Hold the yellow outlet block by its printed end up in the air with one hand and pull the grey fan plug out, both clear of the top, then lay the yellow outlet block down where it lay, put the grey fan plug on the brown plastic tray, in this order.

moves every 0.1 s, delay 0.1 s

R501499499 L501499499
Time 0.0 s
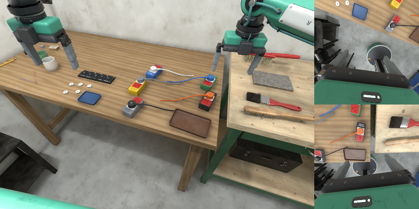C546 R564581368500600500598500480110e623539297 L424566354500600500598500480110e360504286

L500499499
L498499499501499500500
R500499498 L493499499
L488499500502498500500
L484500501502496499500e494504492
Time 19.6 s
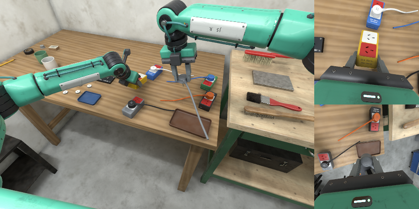C546 R523591368524597491589475462036e584533316 L471630410525584549589500454054e382578328

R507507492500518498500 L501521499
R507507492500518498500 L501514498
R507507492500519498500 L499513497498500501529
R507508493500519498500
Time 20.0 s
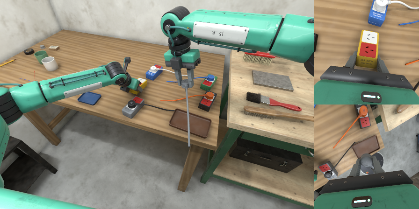C546 R525595365523596484574472439036e586535317 L471638411526581552589500455055e382583327

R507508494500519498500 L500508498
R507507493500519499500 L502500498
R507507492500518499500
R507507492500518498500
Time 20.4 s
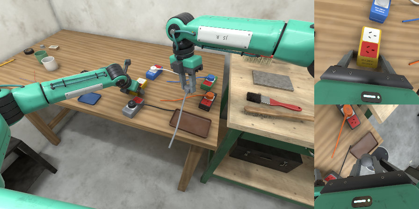C546 R528599362520595476550470419036e590537316 L470641410525583549589500455083e383583327

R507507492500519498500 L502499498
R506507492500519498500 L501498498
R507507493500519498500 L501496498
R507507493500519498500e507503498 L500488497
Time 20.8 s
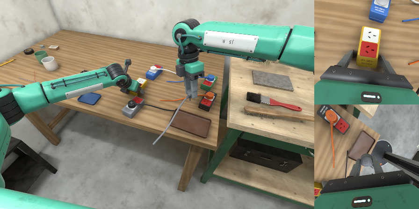C546 R531602360516595472527468409036e593539315 L470641410525584549589500455084e383583327

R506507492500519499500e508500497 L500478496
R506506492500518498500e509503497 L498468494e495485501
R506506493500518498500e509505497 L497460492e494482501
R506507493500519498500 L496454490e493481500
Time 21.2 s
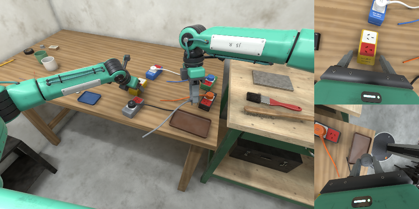C546 R533606357510594468499468405036e597539313 L470633409525584549589500455084e381579327

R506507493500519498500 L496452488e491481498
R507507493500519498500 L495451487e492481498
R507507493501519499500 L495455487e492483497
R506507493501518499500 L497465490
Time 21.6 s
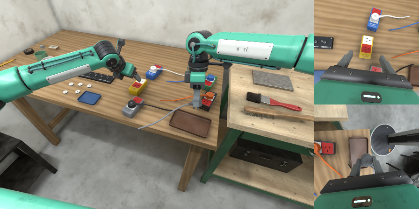C546 R535609354504594466471468410036e602540311 L467613404525583549589500455084e376571326

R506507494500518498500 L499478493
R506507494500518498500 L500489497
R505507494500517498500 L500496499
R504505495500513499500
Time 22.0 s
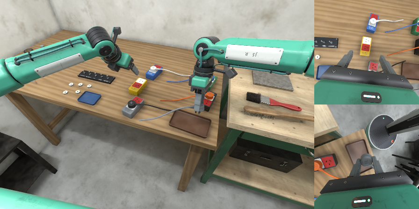C546 R538613352497594466446470421036e607542309 L466603401525584549589500455084e375567325

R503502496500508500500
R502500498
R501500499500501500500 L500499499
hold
